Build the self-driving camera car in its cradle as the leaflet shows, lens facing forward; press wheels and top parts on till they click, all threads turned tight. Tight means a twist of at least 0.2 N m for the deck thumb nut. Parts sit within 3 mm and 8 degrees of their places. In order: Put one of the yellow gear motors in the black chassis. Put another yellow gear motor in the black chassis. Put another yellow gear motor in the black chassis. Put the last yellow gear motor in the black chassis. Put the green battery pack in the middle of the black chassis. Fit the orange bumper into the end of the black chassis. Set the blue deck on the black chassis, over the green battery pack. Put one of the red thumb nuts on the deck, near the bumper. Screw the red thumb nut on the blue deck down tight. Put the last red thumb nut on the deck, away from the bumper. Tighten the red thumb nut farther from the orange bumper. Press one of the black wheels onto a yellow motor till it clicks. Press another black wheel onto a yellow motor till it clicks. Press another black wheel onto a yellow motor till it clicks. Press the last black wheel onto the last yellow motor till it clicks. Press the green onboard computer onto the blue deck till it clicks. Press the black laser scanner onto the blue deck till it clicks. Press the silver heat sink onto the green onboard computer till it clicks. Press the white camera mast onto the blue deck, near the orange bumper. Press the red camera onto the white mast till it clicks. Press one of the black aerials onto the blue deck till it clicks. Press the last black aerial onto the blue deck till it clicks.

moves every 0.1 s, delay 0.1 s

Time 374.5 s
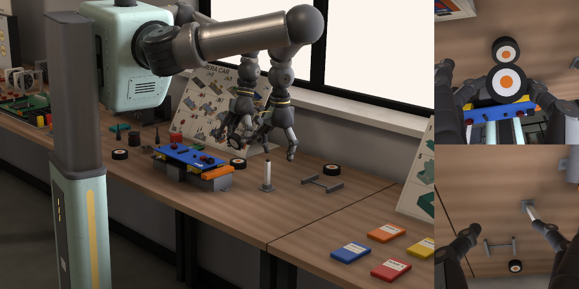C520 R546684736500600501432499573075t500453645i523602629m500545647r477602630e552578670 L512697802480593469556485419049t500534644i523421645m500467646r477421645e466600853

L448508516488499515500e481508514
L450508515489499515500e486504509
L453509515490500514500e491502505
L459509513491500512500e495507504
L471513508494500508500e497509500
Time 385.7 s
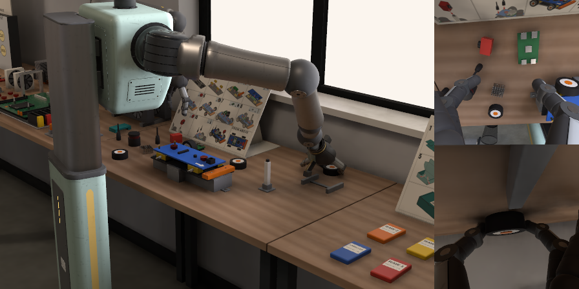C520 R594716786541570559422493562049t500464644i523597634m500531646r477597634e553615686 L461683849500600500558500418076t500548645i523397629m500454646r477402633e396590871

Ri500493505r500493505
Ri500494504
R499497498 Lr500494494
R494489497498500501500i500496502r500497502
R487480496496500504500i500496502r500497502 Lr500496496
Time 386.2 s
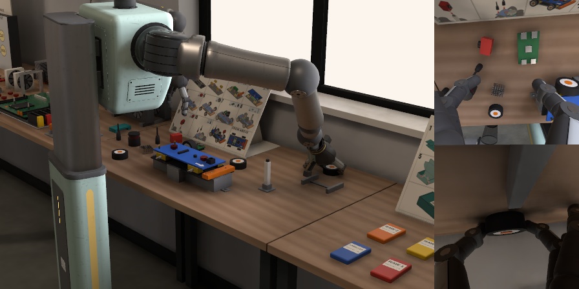C520 R594716786541570559422493562049t500465644i523589640m500531646r477589640e553615686 L461683849500600500558500418076t500548645i523397629m500454646r477402633e396590871

R473476497492500510500i500496502 Lr500496496
R461479498488499516500i500495502e503472509
R455484499485499519500e501476522 Lr500496496
R453490499483499520500i500495502e499481530
R451493500482499520500e497486535
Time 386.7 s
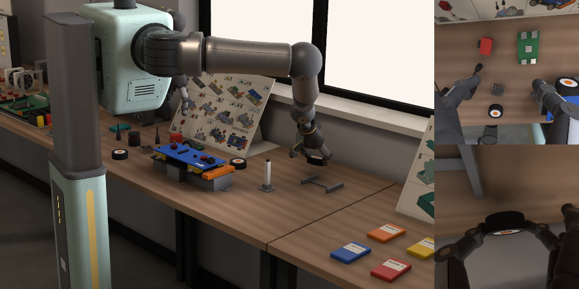C520 R578706784524585546424488563049t500465644i523581643m500531646r477586642e554603687 L461683849500600500558500418076t500548645i523397629m500454646r477402633e396590871

R452495499482500521500e495490539
R453494500483500521500 Lr500496496
R452494500483499521500
R451496499482499520500
R452495500482500520500
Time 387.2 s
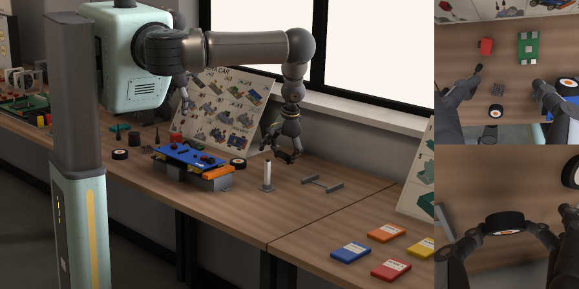C520 R552703784489598516429481568049t500465644i523579644m500531646r477586642e552598706 L461683849500600500558500418076t500548645i523397629m500454646r477402633e396590871

R452496500482500520500 Lr500496496
R451497500482499521500
R453497500483499520500e471510552
R453498500483499519500e464508554
R457499499484499517500e460510551 Lr500496496
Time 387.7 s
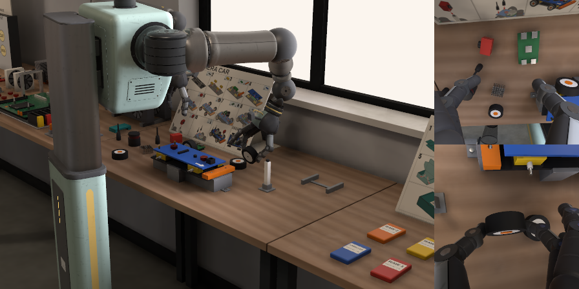C520 R525701783453587484436479574049t500465644i523579644m500531646r477586642e541602730 L461684849500600500558500418076t500548645i523397629m500454646r477402633e396590871

R462502499486499515500e458512544
R475508499491500511500
R487511498496500506500
R495508497 Lr500496496
hold
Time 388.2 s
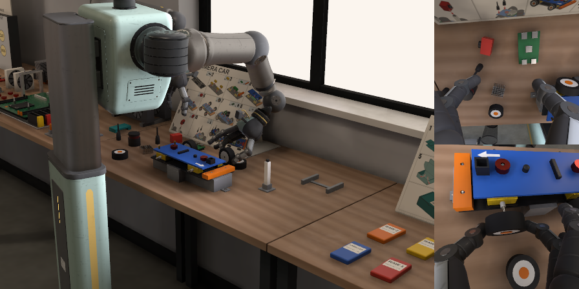C520 R508704784436569467440481577049t500465644i523579644m500531646r477586642e524608748 L461683849500600500558500418076t500548645i523397629m500454646r477403634e396590871

R499500498
hold
Lr500496497
hold
R499500497
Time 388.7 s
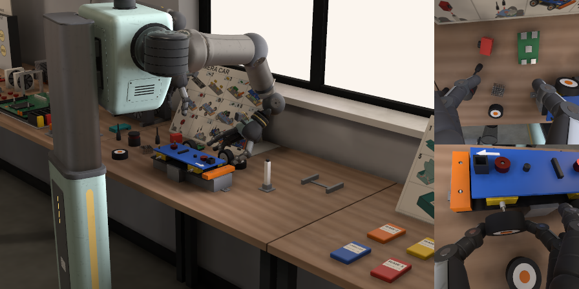C520 R508705784435569467440480577049t500465644i523579644m500531646r477586642e524609749 L461683849500600500558500418076t500548645i523397629m500454646r477403634e396590871

R499500497499500500500 Lr500496496
hold
Lr500496497
Lr500498498
Lr500497497
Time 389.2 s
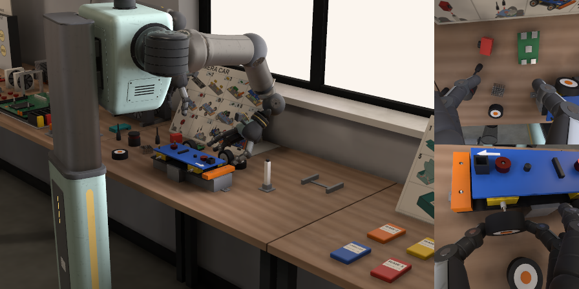C520 R508705783435568466440481578049t500465644i523579644m500531646r477586642e523609749 L461683849500600500558500418076t500548645i523397629m500454646r477400632e396590871

R498499497501499500500
R495500496501496500500
R493501495501496499500
R492500493
R494499493
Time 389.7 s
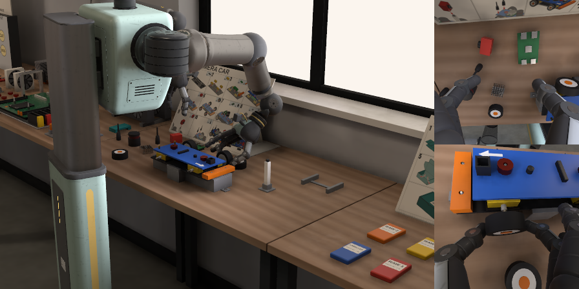C520 R506706782437569464436481575049t500465644i523579644m500531646r477586642e523609749 L461683849500600500558500418076t500548645i523397629m500454646r477397629e396590871

hold
hold
hold
R496499496
R493499493
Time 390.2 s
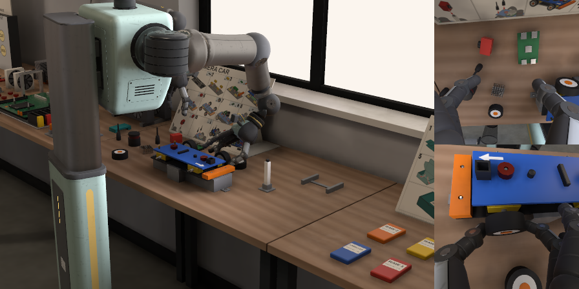C520 R505706781437569464436481575049t500465644i523579644m500531646r477586642e525609747 L461683849500600500558500418076t500548645i523397629m500454646r477397629e396590871

R493499491
R492499491
R489499490
R487499489499499501500
R487499489
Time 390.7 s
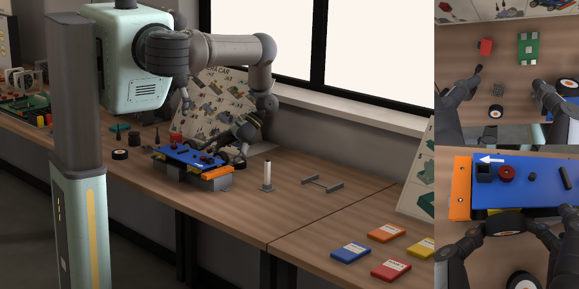C520 R503705779438570465437481575049t500465644i523579644m500531646r477586642e530608743 L461684849499600500558500418076t500548645i523397629m500454646r477397629e396590871

R488500490
R493500494
R497500499
R501501502
R504500505
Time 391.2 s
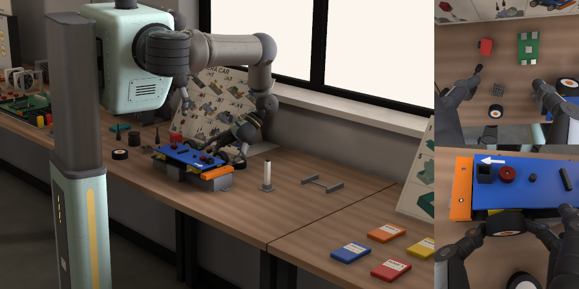C520 R503705779437569464436481575049t500465644i523579644m500531646r477586642e528608744 L461683849500600500558500418076t500548645i523397629m500454646r477397629e396590871

R504499504
hold
hold
hold
R501499500500501499500t500527492m500460483
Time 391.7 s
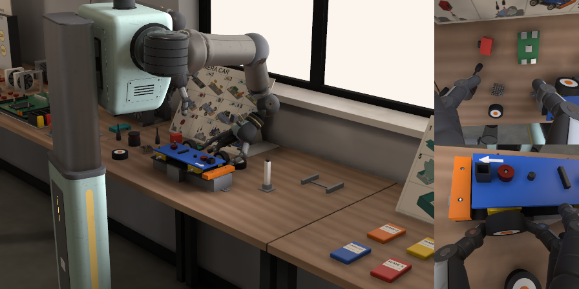C520 R504706780437569464436481574049t500465644i523579644m500532646r477586642e524609748 L461683849500600500558500418076t500548645i523397629m500454646r477397629e396590871

Rt500509498m500485497
R501498499t500499500m500500501
hold
R500499498m500500499
R499498498t500500499m500500499
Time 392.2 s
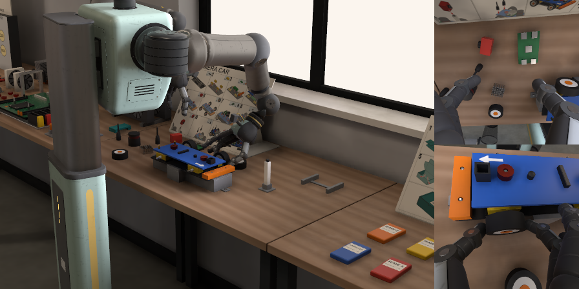C520 R504706781437569464436481575054t500463644i523579644m500534647r477586642e525609747 L461684849500600500558500418076t500548645i523397629m500454646r477397629e396590871

R499491498t500498500m500502499
R499483498t500493500i500508496m500507500r500505496
R499479498t500489501i500516491m500511500r500509494
R499480498i500516490r500513491e504483497
R499487498t500496500i500514490m500505500r500510492e502487499
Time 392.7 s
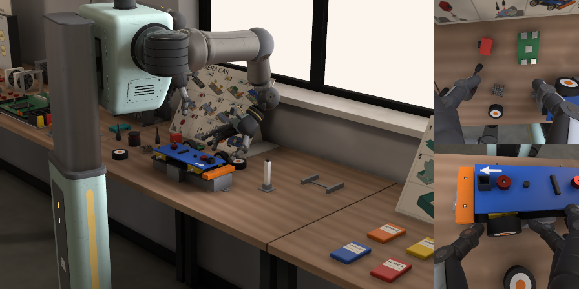C520 R504699781437569464436481575069t500455645i523589639m500542647r477593637e528605746 L461683849500600500558500418076t500548645i523397629m500454646r477397629e396590871

Ri500509493
R499499498r500504497
Ri500504497r500503498
R499498499500501500500t500499500m500501500
R501494501500506498500r500504496
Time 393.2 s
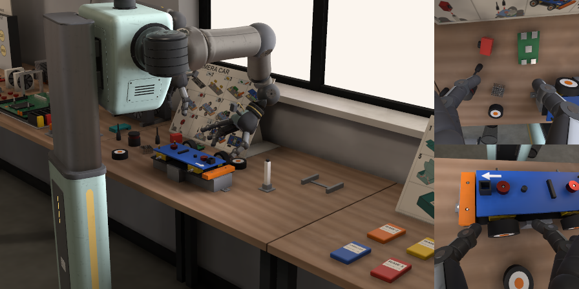C520 R504697781437569464437481575074t500453645i523602630m500545647r477599633e529601745 L461683849500600500558500418076t500548645i523397629m500454646r477397629e396590871

R504490505499511496500
R509494510499519495500m500501500r500503497e519503478
R510502514499525494500e523509471
R511508515499528495500e522517468
R511510516499528497500
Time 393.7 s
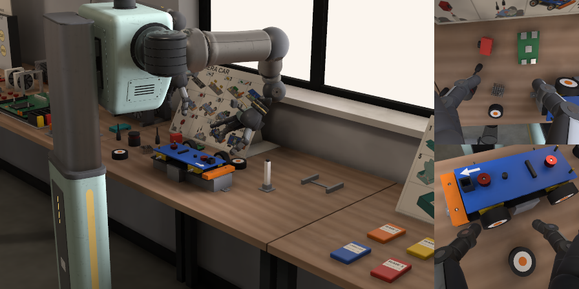C520 R508696787435574483463488592076t500453645i523602629m500546647r477602629e538602734 L461683849500600500558500418076t500548645i523397629m500454646r477397629e396590871

R511511517499529500500
R511511517499529502500
R511512516499528503500
R510514514499525505500
R507517509499518504500
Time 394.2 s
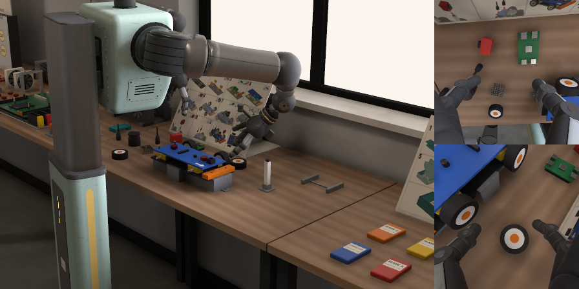C520 R514703797433573517515491598076t500452645i523602629m500546647r477602629e545617718 L461683849500600500558500418076t500548645i523397629m500454646r477397629e396590871

R504518504500510502500
R500510502
R499503500r500500501
R499499499500500500500r500501500
hold
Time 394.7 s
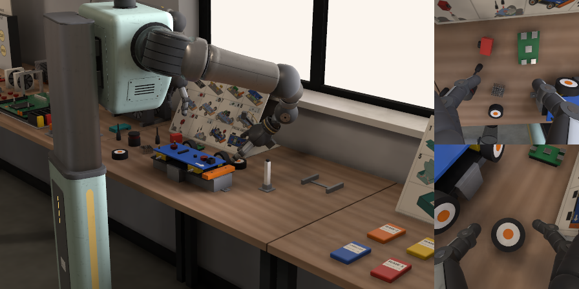C520 R516709800434570525528493596076t500452645i523602629m500546647r477603629e544624715 L461684849500600500558500418076t500548645i523397629m500454646r477397629e396590871

R500500499
R504507499
R507514500
R505516499
R501515499
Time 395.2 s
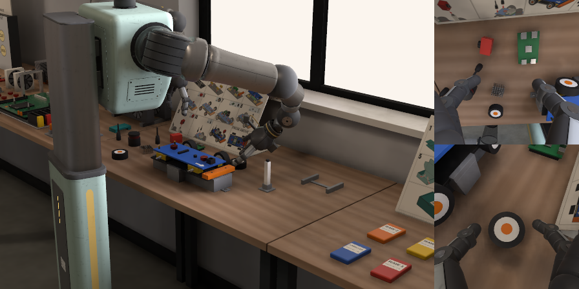C520 R518713800433570525528493596076t500452645i523602629m500546647r477603629e543625717 L461683849500600500558500418076t500548645i523397629m500454646r477397629e396590871

R499509498
R499502498
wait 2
Rt500501500m500498500
Rt500504500m500495500
hold
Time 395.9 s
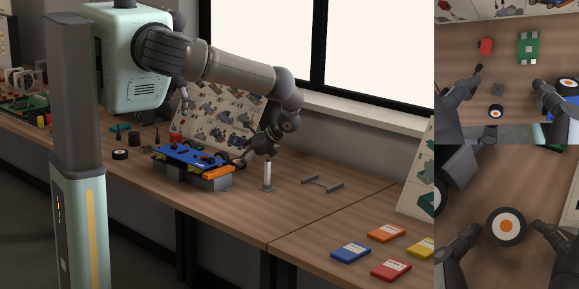C520 R518716800433570525528493596075t500453645i523602629m500546647r477603629e541627719 L461683849500600500558500418076t500548645i523397629m500454646r477397629e396590871

Rt500505500m500495500
Rt500505500m500495500
Rt500505500m500495500
Rt500505500m500495500
Rt500505500m500495500
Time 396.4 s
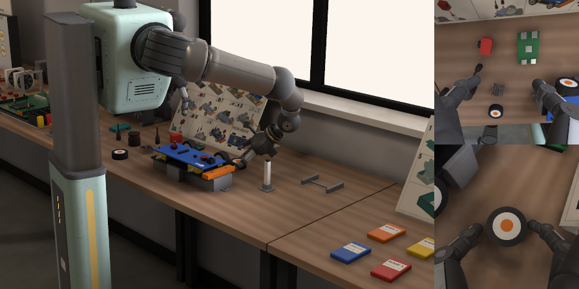C520 R518716800433570525528493596065t500456645i523602629m500538647r477603629e541627719 L461683849500600500558500418076t500548645i523397629m500454646r477397629e396590871

Rt500505500m500495500
Rt500505500m500495500
Rt500505500m500495500
Rt500505500m500495500
Rt500501500m500498499
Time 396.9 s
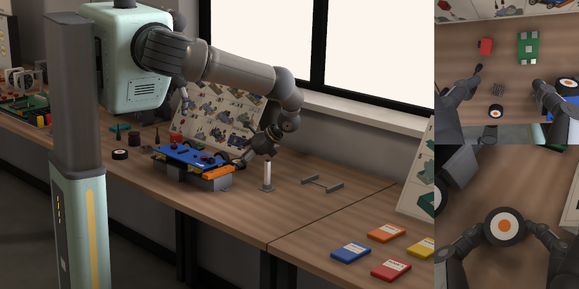C520 R518716800433570525528493596054t500460645i523602629m500532647r477603629e541627719 L461683849500600500558500418076t500548645i523397629m500454646r477397629e396590871

Rt500514498i500497502m500479494r500497503
Rt500527493i500494505m500461484r500494505
Rt500537488i500494505m500452475r500494505
Ri500494505r500494505
Rt500537488i500494505m500452475r500494505
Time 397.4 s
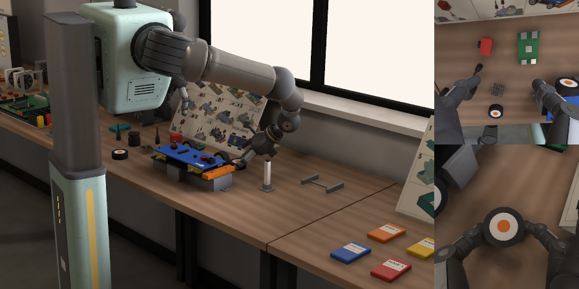C520 R518716800433570525528493596049t500462644i523597634m500529646r477597634e541627719 L461683849500600500558500418076t500548645i523397629m500454646r477397629e396590871

Ri500493505r500494505
Ri500493504r500494504
Ri500494504
R500497499i500493504r500497502
R501487497502500499500i500493504r500495503
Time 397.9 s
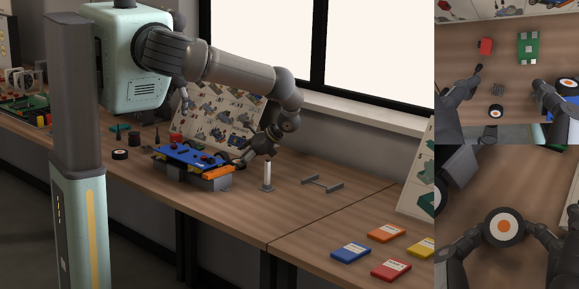C520 R518716800433570525528493596049t500462644i523587641m500529646r477589640e541627719 L461683849500600500558500418076t500548645i523397629m500454646r477397629e396590871

R502476493503499497500i500496502
R506466484507498492500i500497501
R509460477511497487500
R513458471513495484500i500497501r500498501
R514460468513494482500
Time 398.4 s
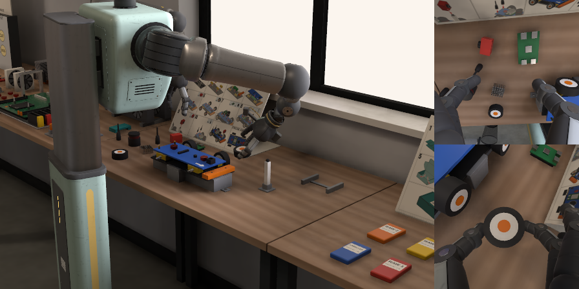C520 R522700793444576532522477595049t500462644i523580644m500529646r477585642e549621702 L461683849500600500558500418076t500548645i523397629m500454646r477397629e396590871

R514463468514494481500e509475444
R514464468513494480500i500498501r500498501
R514465468512493480500
R513466469512493480500
R511472474509495484500
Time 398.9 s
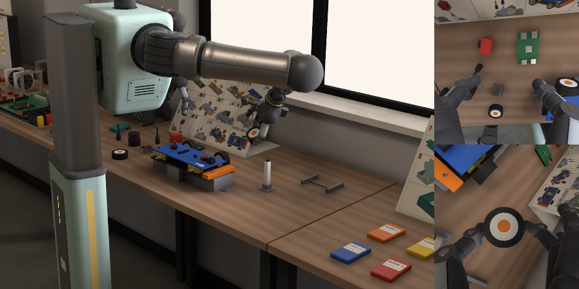C520 R531681776470583547497450587049t500462644i523578645m500529646r477582643e553608671 L461683849500600500558500418076t500548645i523397629m500454646r477397629e396590871

R508478480506496488500
R504489490503498493500
R501497497501499498500
hold
hold
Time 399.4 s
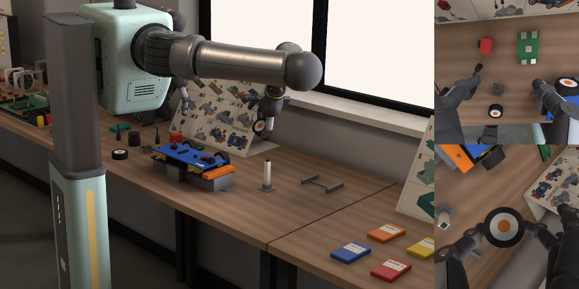C520 R535673770480583553485444582049t500462644i523578645m500529646r477582644e551604657 L461683849500600500558500418076t500548645i523397629m500454646r477397629e396590871

hold
hold
B498501500
B492506500
B482512500
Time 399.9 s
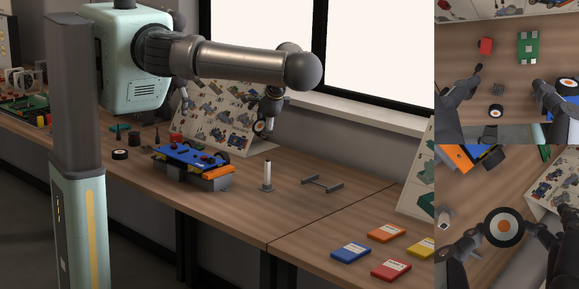C520 R534673770480583553485444582049t500462644i523578645m500529646r477582644e551604658 L461683849499600500558500418076t500548645i523397629m500454646r477397629e396590871

L496499500500500499500 B473519500
B464525500
B457530500
B452533500
B450535500
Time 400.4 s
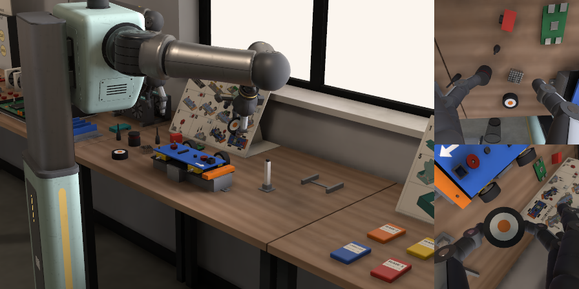C520 R512673772480583553485444582049t500462644i523578645m500529646r477582644e531604659 L438683851500600500558500418076t500548645i523397629m500454646r477397629e375591873

B446537500
B447537500
B448536500
B451533500
B455531500
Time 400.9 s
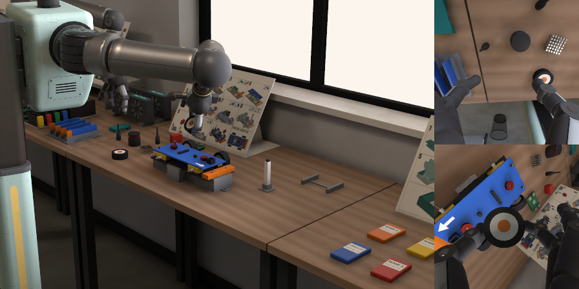C520 R477673776480583552485444582049t500462644i523578645m500529646r477582644e497604663 L403683855500600500558500418076t500548645i523397629m500454646r477397629e342590877

B463526500
B469521500
B478515500
B488508500
hold
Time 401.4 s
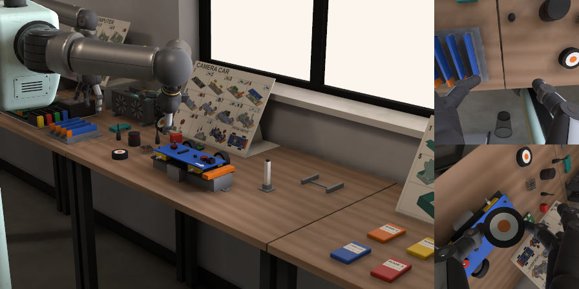C520 R456673778480583552485445582049t500462644i523578645m500529646r477582644e474604666 L382683857500600500558500418076t500548645i523397629m500454646r477397629e319590879

hold
hold
hold
hold
hold
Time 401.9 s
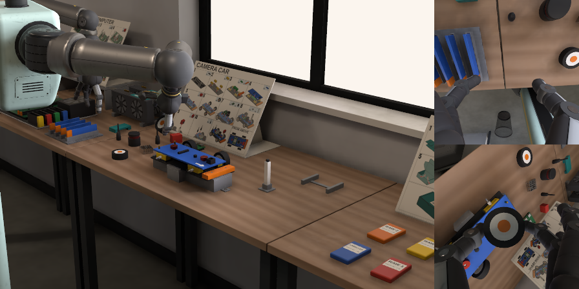C520 R457673778480583552485444582049t500462644i523578645m500529646r477582644e472604665 L383683856500600500558500418076t500548645i523397629m500454646r477397629e317590879

hold
hold
hold
hold
R501511489503499496500
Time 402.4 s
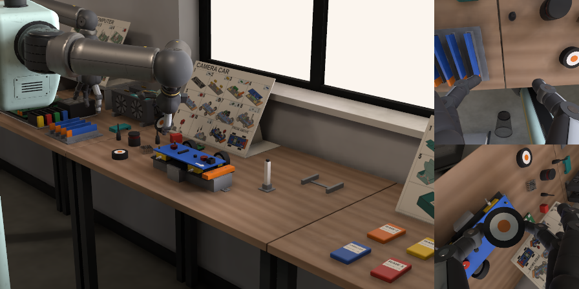C520 R456673778480583552485444582049t500462644i523578645m500529646r477582644e472604666 L383683857500600500558500418076t500548645i523397629m500454646r477397629e317590879

R503524477506497492500
R504533468507497488500
R506537464508497486500
R507539462508497484500
R508538462507498481500
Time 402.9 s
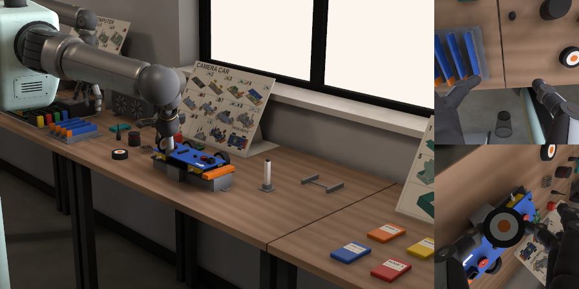C520 R459689764493579561469440574049t500462644i523578645m500529646r477582644e465611650 L383683856500600500558500418076t500548645i523397629m500454646r477397629e317590879

R512533465506498477500
R515528469506496474500
R518516480506494474500
R520506489505494475500
R516504497503495481500e498504499
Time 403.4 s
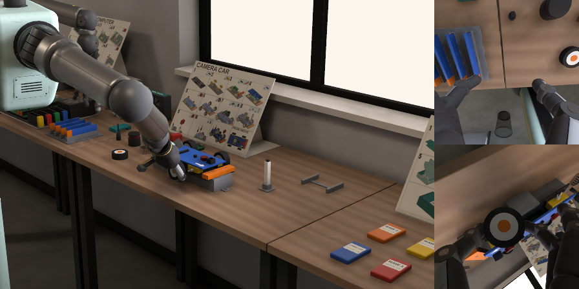C520 R468703749520569570439453564049t500462644i523578645m500529646r477582644e451616632 L383683856500600500558500418076t500548645i523397629m500454646r477397629e317590879

R510506499502497487500
R504504500
R499501500
hold
hold
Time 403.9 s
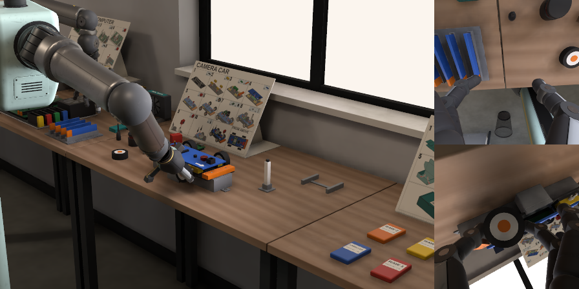C520 R472705748528563573430461560049t500462644i523578645m500529646r477582644e450618631 L383683856500600500558500418076t500548645i523397629m500454646r477397629e317590879

hold
hold
hold
R499499501
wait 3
R502500502500500499500
R504500504
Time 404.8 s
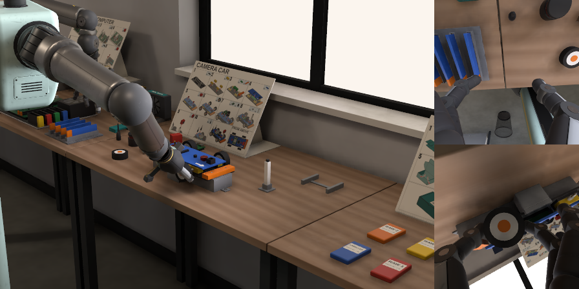C520 R472705749528563573430461560049t500462644i523578645m500529646r477582644e450618632 L383683856500600500558500418076t500548645i523397629m500454646r477397629e317590879

R505500505
R505499505
R503499504501500500500
hold
hold
